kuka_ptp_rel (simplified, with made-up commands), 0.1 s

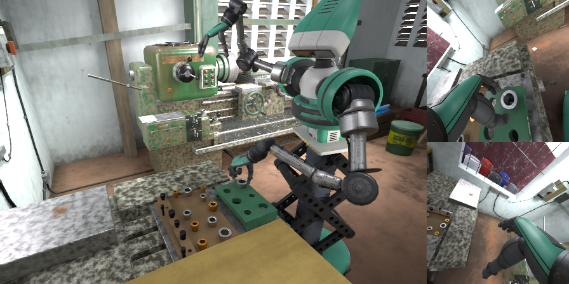R joints 109 47 -49 103 77 -115 47, 456 -203 586, 0 0 -100, 100 0 0, 96, tips 15 -12 123, 21 106 124, 4 106 125, -13 107 122, -28 104 102. L joints 11 42 -37 129 31 -65 9, 369 76 98, 0 0 -100, -73 69 0, 54, tips 16 -12 125, 24 -81 126, 6 -81 125, -10 -41 60, -22 -40 54. Torso joints 256. Base. Camera 581 959 683, -9 -90 -42, -99 10 -1

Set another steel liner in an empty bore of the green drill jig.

L: PTP_REL {A1 -1.43, A2 1.92, A3 2.76, A4 -0.61, A5 0.75, A6 1.31, A7 1.40}
L: GRIP(54.8)
L: SET_little({little_x -0.8, little_y -0.4, little_z 1.4})
